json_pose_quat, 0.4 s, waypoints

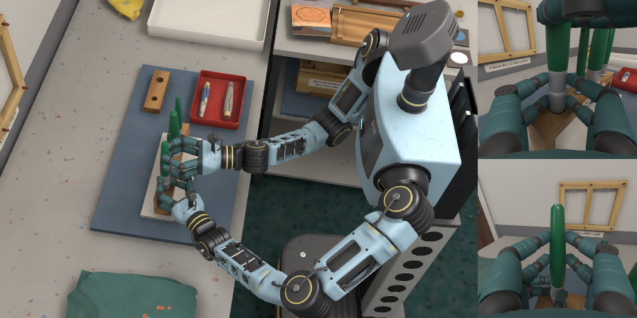R 597 27 238, 100 9 0, 9 -100 0, 14, tips 19 -14 130, 19 16 131, -19 18 131, -19 -17 130. L 601 32 135, 63 -78 0, -78 -63 -2, 17, tips 18 17 129, 19 -16 130, -19 -16 130, -19 17 130. Base. Camera 468 910 1469, -3 -59 -81, -100 -4 7
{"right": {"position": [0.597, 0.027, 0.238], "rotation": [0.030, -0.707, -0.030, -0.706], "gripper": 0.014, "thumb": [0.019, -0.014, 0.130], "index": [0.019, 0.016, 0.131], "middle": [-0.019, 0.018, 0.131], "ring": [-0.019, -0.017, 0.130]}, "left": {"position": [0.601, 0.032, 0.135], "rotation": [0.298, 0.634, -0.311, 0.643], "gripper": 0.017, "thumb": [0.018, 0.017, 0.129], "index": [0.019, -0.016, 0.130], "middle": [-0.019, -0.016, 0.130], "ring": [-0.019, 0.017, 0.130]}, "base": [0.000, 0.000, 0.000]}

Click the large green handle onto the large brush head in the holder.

{"right": {"position": [0.598, 0.027, 0.241], "rotation": [0.030, -0.709, -0.031, -0.704], "gripper": 0.000, "thumb": [0.019, 0.002, 0.123], "index": [0.019, -0.010, 0.118], "middle": [-0.019, -0.010, 0.117], "ring": [-0.019, 0.009, 0.118]}, "left": {"position": [0.601, 0.033, 0.134], "rotation": [0.298, 0.635, -0.311, 0.642], "gripper": 0.002, "thumb": [0.018, -0.001, 0.121], "index": [0.019, 0.012, 0.116], "middle": [-0.019, 0.012, 0.116], "ring": [-0.019, -0.011, 0.116]}}
